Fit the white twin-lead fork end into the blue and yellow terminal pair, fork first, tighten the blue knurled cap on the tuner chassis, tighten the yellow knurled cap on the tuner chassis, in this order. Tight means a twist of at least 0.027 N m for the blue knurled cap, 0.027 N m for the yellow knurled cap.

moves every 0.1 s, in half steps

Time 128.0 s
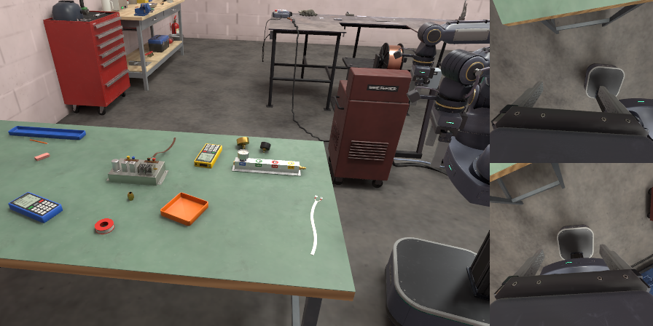C531 R659613556500600500532500595110e736549546 L626612448500600500532500595110e703543463

R504498502 L504498502
B503499503
B512496510
B525493520
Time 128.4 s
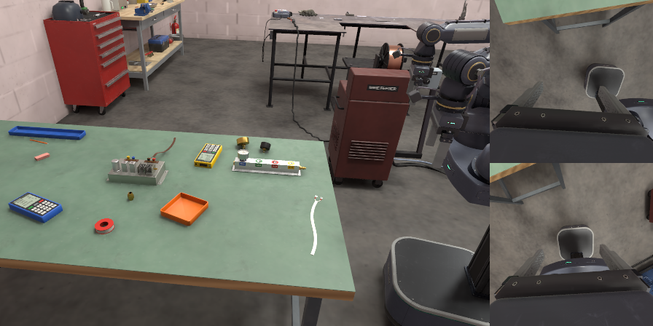C531 R656613556500600500530500595110e734549547 L626612447500600500530500595110e702543463

B536490530
B546487538
B552485544
B558484549
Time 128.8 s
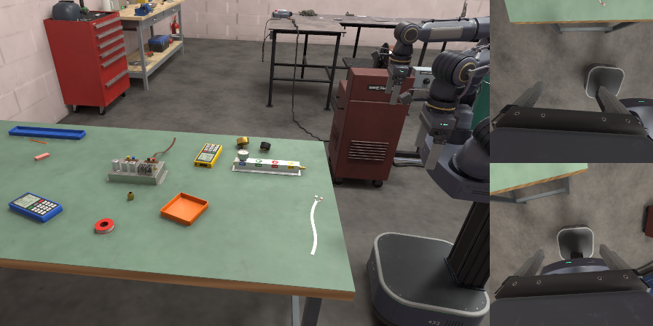C531 R639613557500600500520500598110e717549556 L620612445500600500520500598110e694543469

R500500500 B562484551
B561484550
B559485549
B553486544
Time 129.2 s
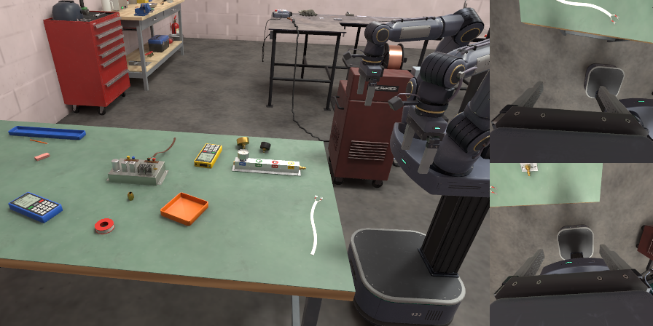C531 R613613554500600500505500600110e691549564 L611612441500600500505500600110e681543476

B545488538
B533490529
B523493520
B511497509
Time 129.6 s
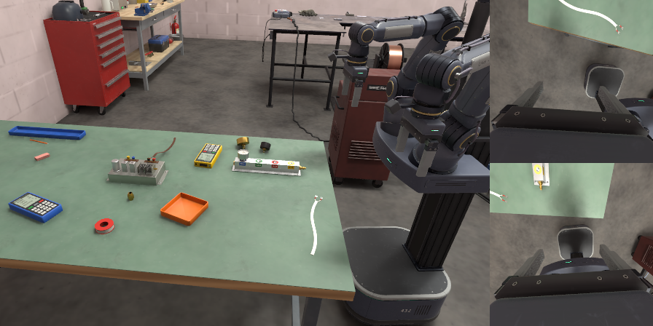C531 R598613550500600500496500600110e675549568 L607612437500600500496500600110e674543479

hold
hold
hold
hold
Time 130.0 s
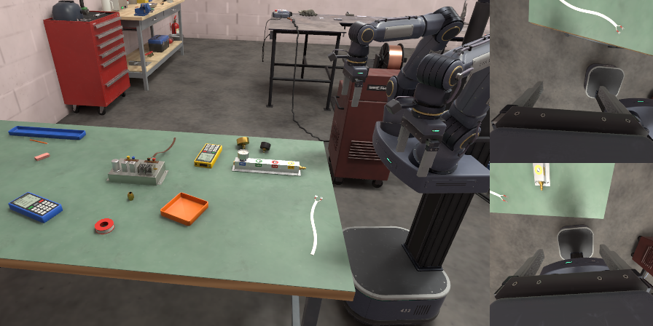C531 R598613550500600500495500600110e674549568 L607612437500600500495500600110e673543478

hold
L501498501
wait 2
L495504510500494497460
L487514518500488494460
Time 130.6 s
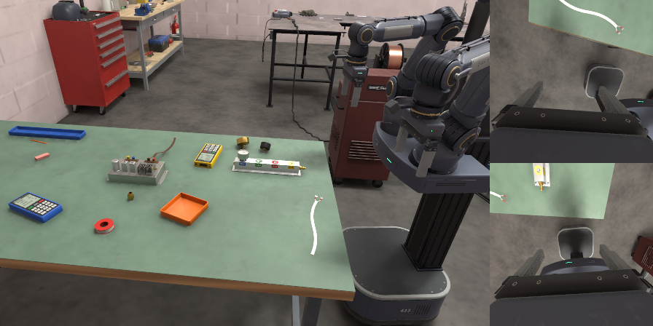C531 R598613550500600500495500600110e674549568 L607612437500600500495500600110e672543478

L472526532500480489460
L460538545502470485460
L448552559504460480460
L441560566506454478460
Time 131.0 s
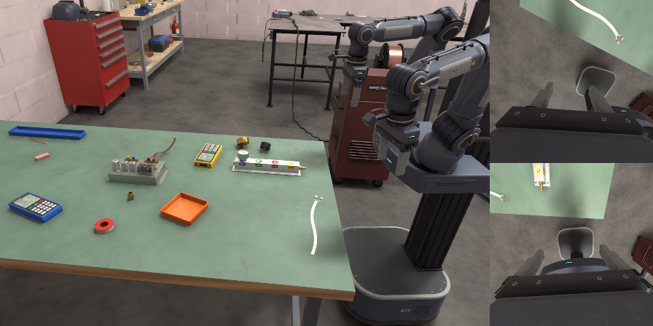C531 R598613550500600500495500600110e674549568 L598621446512599503472500596069e661546476

L438562569509450478463
L437564570512448478500
L437562570513450479500
L437562570515452481500
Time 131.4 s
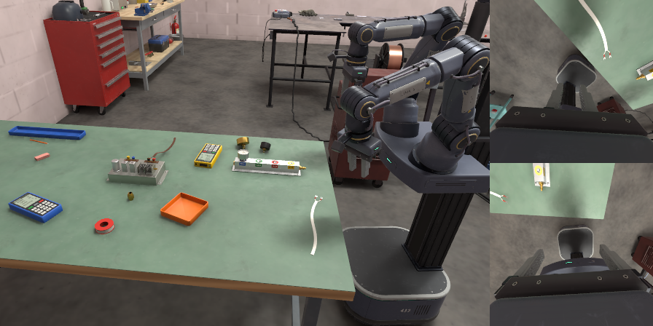C531 R598613550500600500495500600110e674549568 L583635460525595519439500579032e640556474

L438564569518452484500
L445564562517456486500
L453564552515462489500
L459564544512472495500
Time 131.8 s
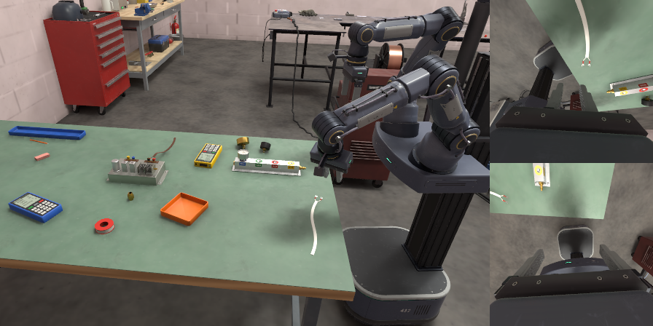C531 R598613550500600500495500600110e674549568 L572648472527589537418501558032e625568473

L472556532507484499500
L485546519503492500500
L493532510
L496520507
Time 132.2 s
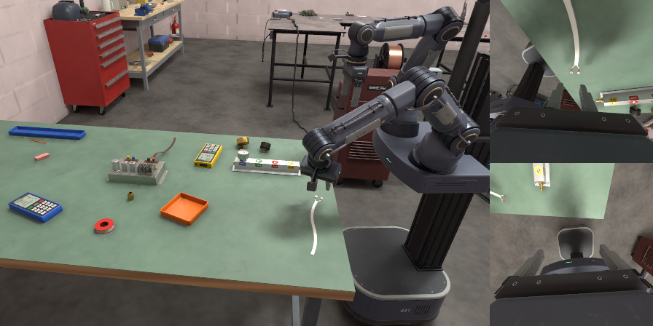C531 R598613550500600500495500600110e674549568 L566660478524587544413500548032e619575473

hold
L501500501500500500500
hold
hold
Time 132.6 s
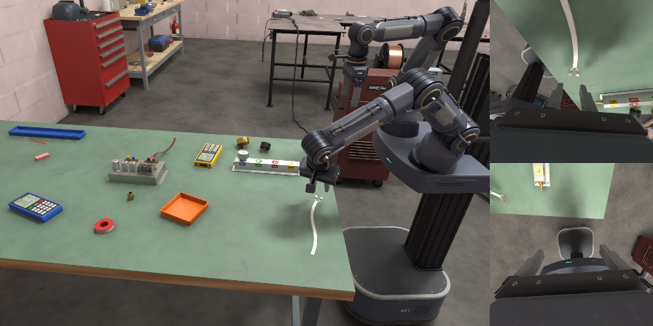C531 R598613550500600500495500600110e674549568 L565662478524587544413500548032e619575473

hold
hold
hold
L504496504
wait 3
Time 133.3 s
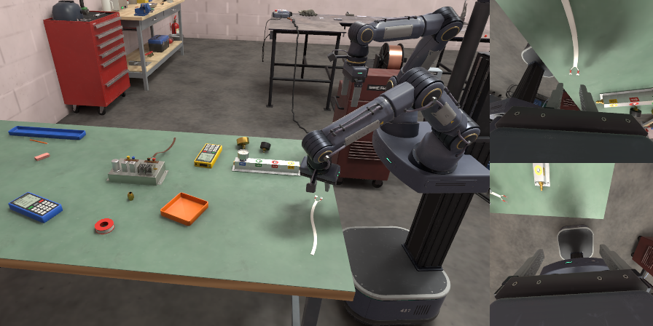C531 R598613550500600500495500600110e674549568 L566661479524587544413500548032e619575473

L500508503500500500492
L500518503
L498534504500498500500
L498544504
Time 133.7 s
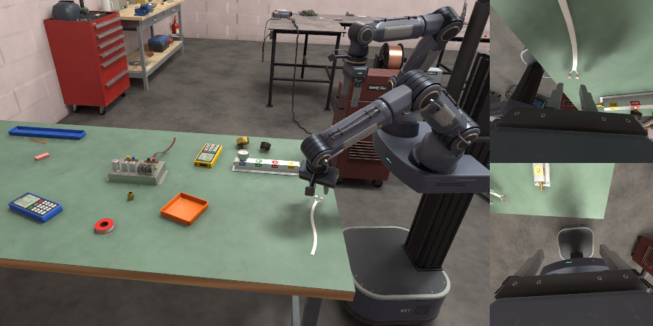C531 R598613550500600500495500600110e674549568 L565666479524586544412500548028e617577472

L498538504
L498524504
L501510504
hold
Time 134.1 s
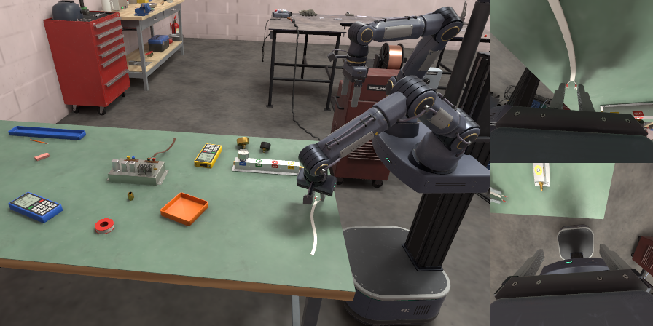C531 R598613550500600500495500600110e674549568 L565672479524586544412500548024e615581472

L501498501
hold
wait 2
L500502500500498500500
L500506500
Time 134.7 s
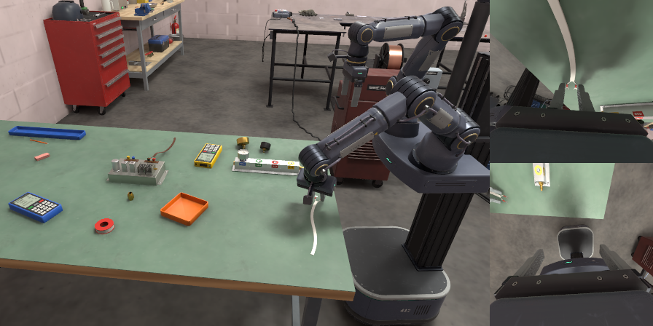C531 R598613550500600500495500600110e674549568 L565672479524586544412500547024e615581472

L500506500
L500502500
L501502501
hold
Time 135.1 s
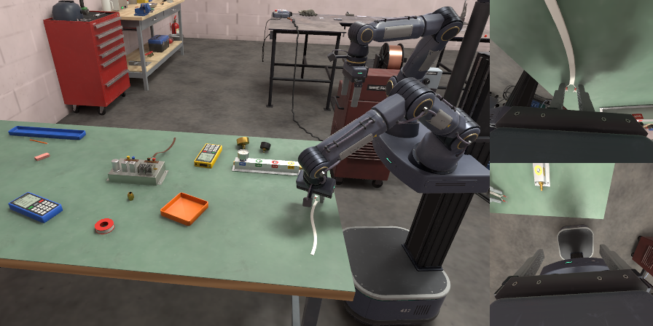C531 R598613550500600500495500600110e674549568 L564674479524586544412500547024e615582472

L501502501
L501502501
L503502500
L501498501
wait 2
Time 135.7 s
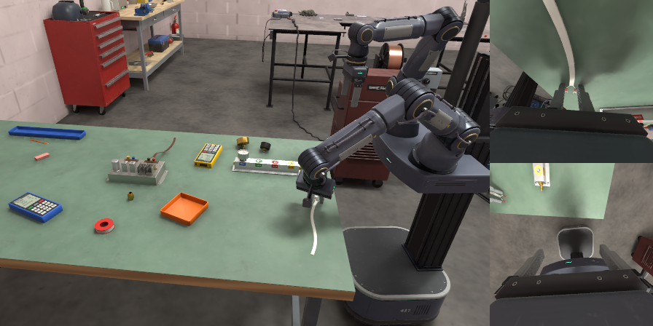C531 R598613550500600500495500600110e674549568 L564674479524586544412500547024e615582472

hold
hold
hold
L503498503500500500476
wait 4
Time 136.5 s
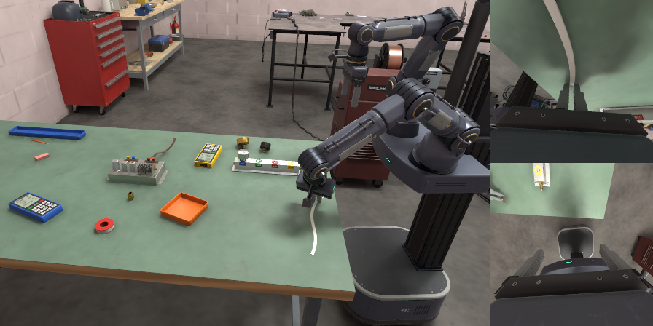C531 R598613550500600500495500600110e674549568 L564674479524586544412500547008e615582472

L503492500
L503480500
L504458504499498501500
L507436507
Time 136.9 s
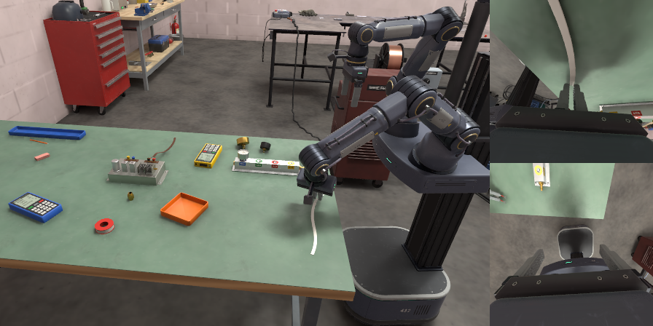C531 R598613550500600500495500600110e674549568 L565670479523587544411500546008e616579472

L510418510500500500500
L511408512
L512400513
L514402512
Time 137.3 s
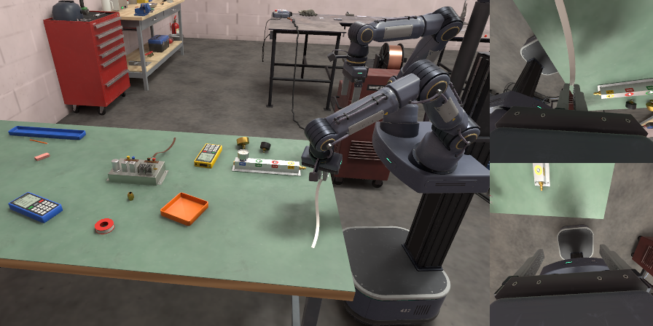C531 R598613550500600500495500600110e674549568 L566651481523587544411500546008e623569475

L514402512
L512402513
L512404513
L512406513
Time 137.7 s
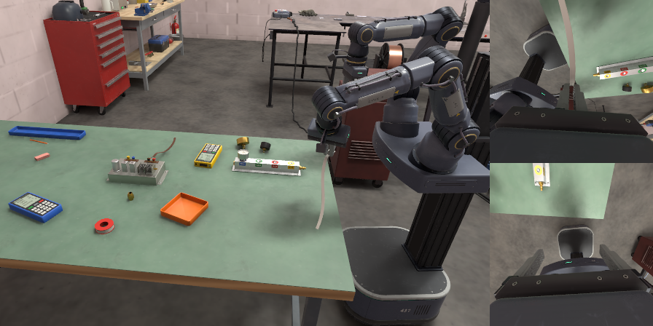C531 R598613550500600500495500600110e674549568 L569632483523587544411500546008e629561477

L511420512
L508444509
L505468506
L503488503
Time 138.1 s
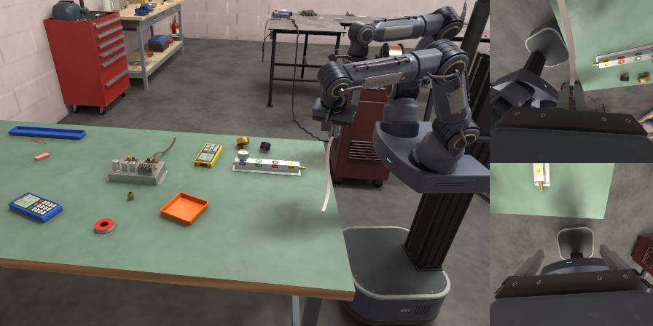C531 R598613550500600500495500600110e674549568 L570617485523587544411500546008e632558479

hold
hold
hold
hold
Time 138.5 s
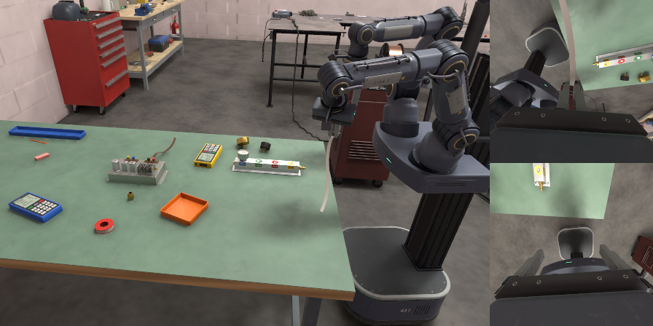C531 R598613550500600500495500600110e674549568 L570617485523586544411500546008e632558479

L503498503
hold
hold
hold
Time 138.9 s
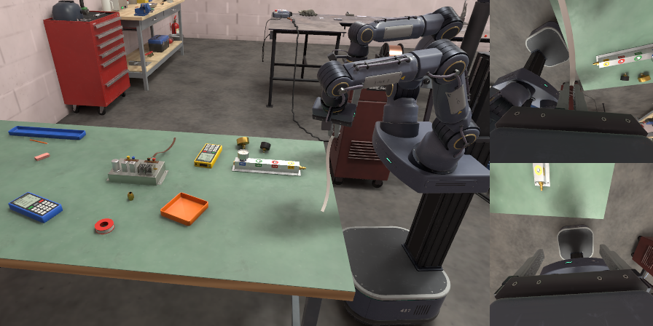C531 R598613550500600500495500600110e674549568 L570617485523587544411500546008e632558479

hold
hold
hold
hold
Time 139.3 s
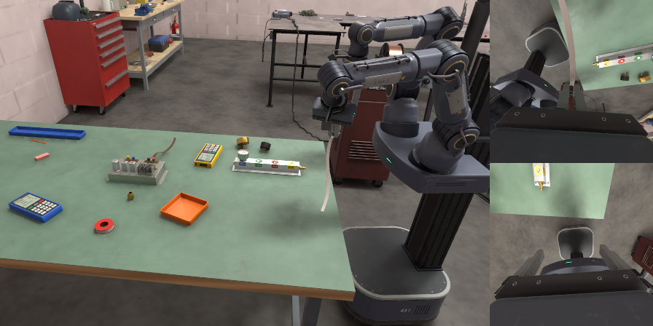C531 R598613550500600500495500600110e674549568 L570617485523587544411500546008e632558479

hold
hold
hold
hold
B501496504
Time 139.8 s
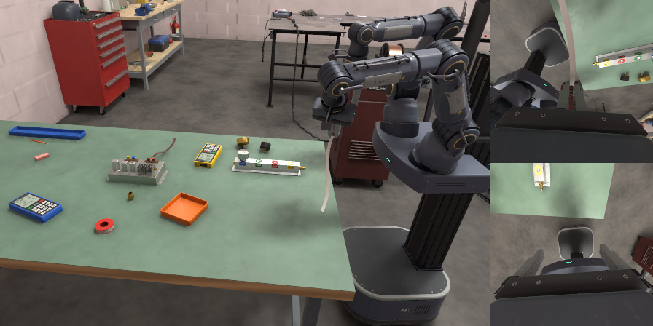C531 R598613550500600500495500600110e674549568 L570617485523587544411500546008e632558479

B503490510
B506483517
B508476523
B510470529
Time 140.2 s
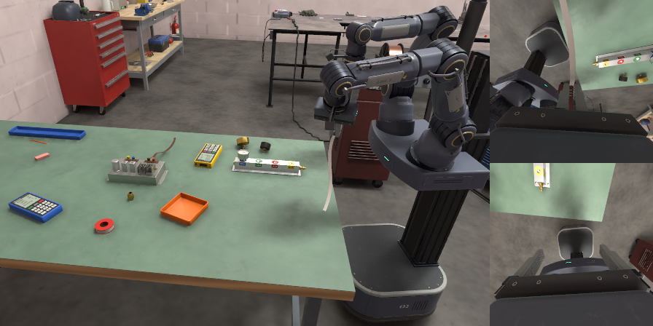C531 R596613552500600500491500600110e671549574 L571617486521587545409500542008e634558483

B512464536
B515458542
B517452548
B519449551
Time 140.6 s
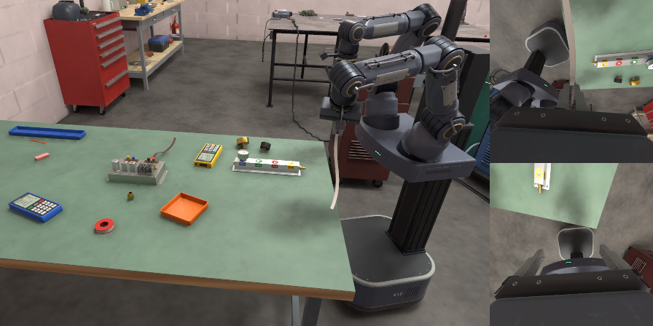C531 R591613557500600500480500598110e662549588 L574617488516586547405500532008e636558494

B520445555
B522442559
B523438562
B524435565
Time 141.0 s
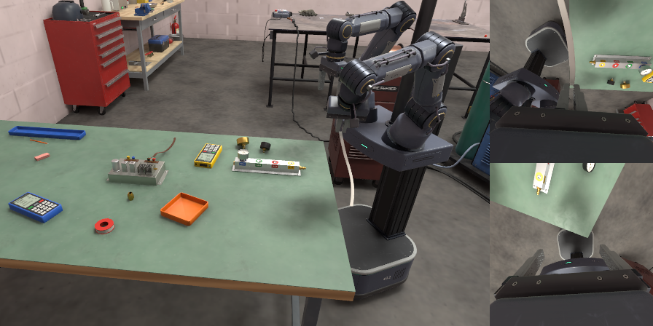C531 R581613564500600500462500592110e647549607 L578617494507586550401500513008e638558509

B525432568
B526432569
B526433567
B526432569
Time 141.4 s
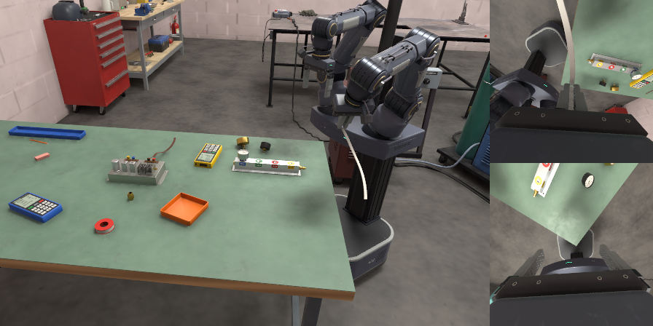C531 R570613570500600500444500583110e625549625 L580617500497587550400500493008e636558527

B526433568
B524435565
B524436564
B522442559
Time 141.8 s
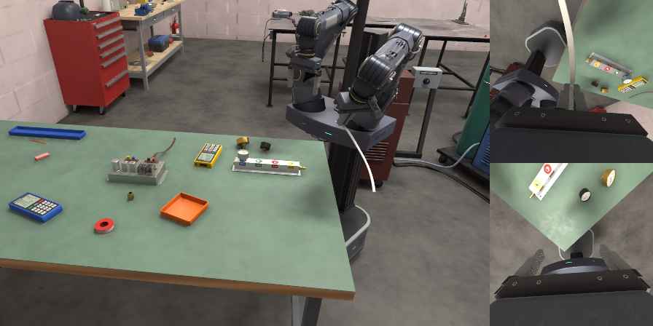C531 R557613573500600500428500570110e601549638 L581617507487587548404500473008e631558545

B521444557
B519448552
B517452548
B515457543
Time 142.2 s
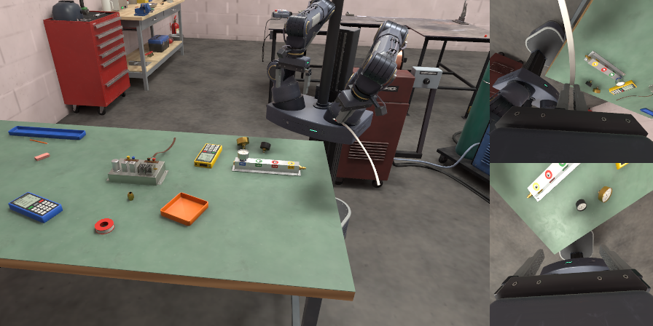C531 R547613574500600500418500557110e579549645 L581617512479587546409500458008e624558557

B513463537
B511468532
B508475525
B506481519
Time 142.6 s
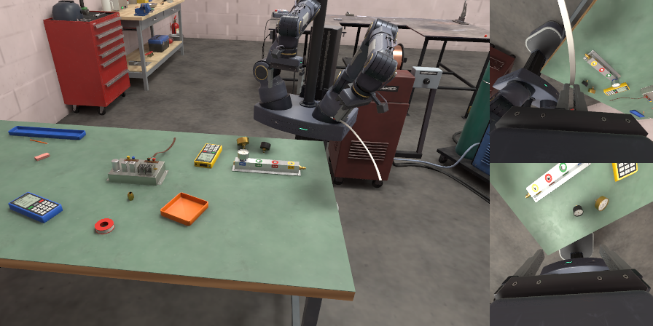C531 R540613573500600500413500549110e566549647 L581617515475587543414500449008e619558565

B504488512
B502495505
B501497501
B501494501
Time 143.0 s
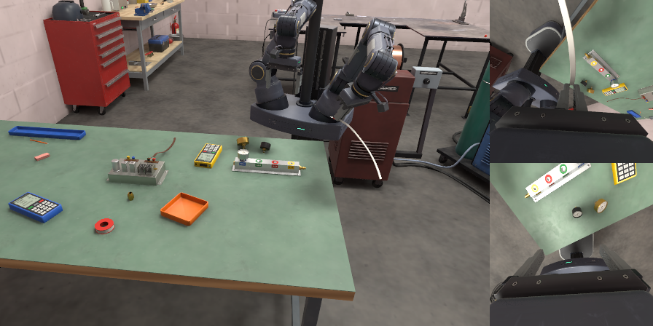C531 R539613573500600500412500547110e563549648 L581617516474586543415500447008e618558566

B502489502
B504484503
B505480505
B506476506
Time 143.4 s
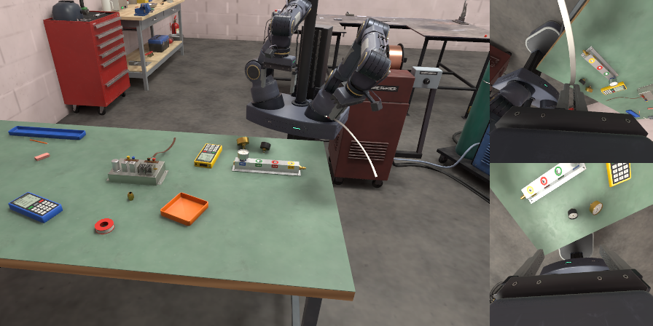C531 R533613574500600500411500546110e556549649 L576617518473587542415500447008e612558568

B507470507
B508466508
B509462509
B510457510
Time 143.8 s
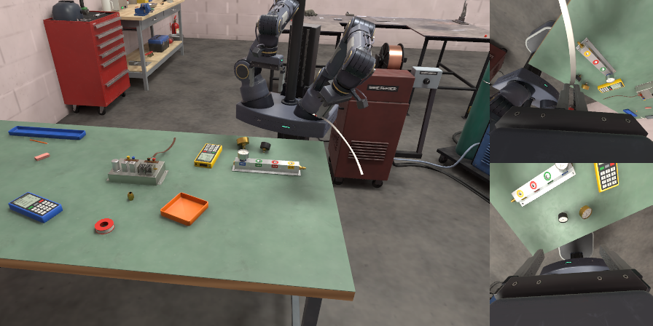C531 R523613577500600500410500544110e542549652 L567617521473587542417500445008e600558573

B511453510
B511451511
B513447513
B513445513
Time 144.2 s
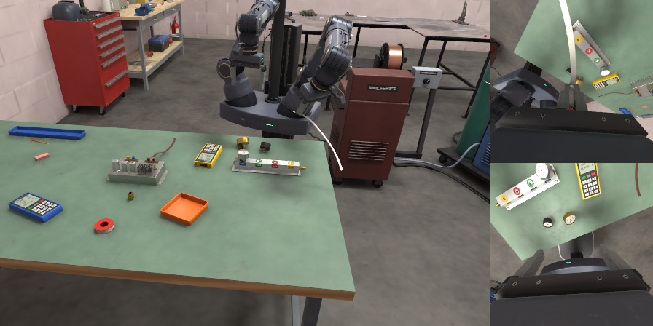C531 R503613581500600500409500541110e521549657 L548617527471587541419500442008e582558579

B514441513
B515438514
B516437515
B516434515
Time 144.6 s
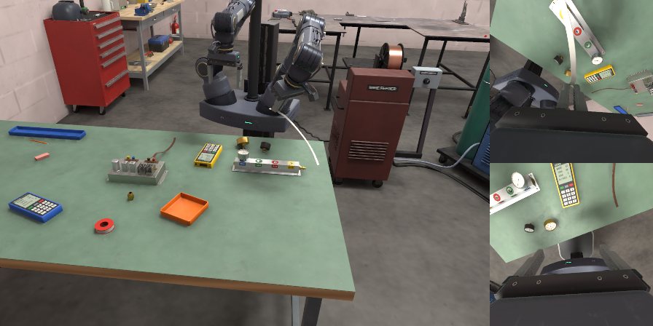C531 R483613584500600500407500538110e495549661 L530617532469587540421500439008e559558586

B516433516
B517430517
B517429516
B517428516
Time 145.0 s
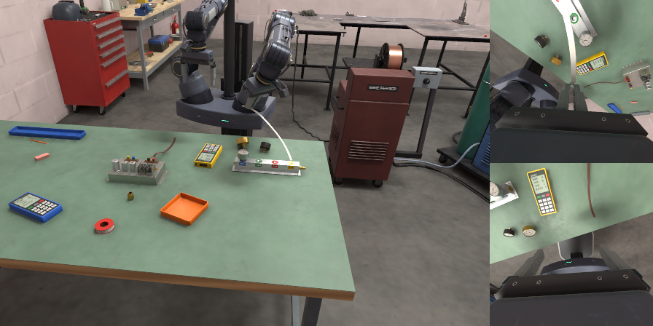C531 R453613587500600500405500532110e465549664 L504617538467587538424500435008e532558593

B518428517
B518426517
B518427517
B518427517
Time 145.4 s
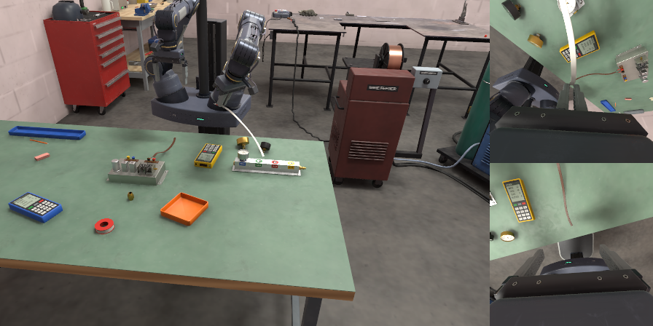C531 R425613589500600500404500528110e433549666 L478617542465587536428500431008e504558598

B518427517
B517430516
B517431516
B516434515
